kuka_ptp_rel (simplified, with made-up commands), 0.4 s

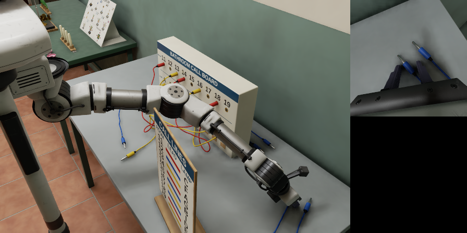R joints 19 83 107 59 -57 -63 -83, 793 -496 16, 55 -9 -83, -17 -99 0, 41. Torso joints 686. Base. Camera 104 -848 885, 44 66 -60, 82 -57 -2

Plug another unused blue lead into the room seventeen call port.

PTP_REL {A1 0.02, A2 -0.03, A3 0.01, A4 -0.06, A5 -0.01, A6 0.03, A7 0.03}
GRIP(0.7)
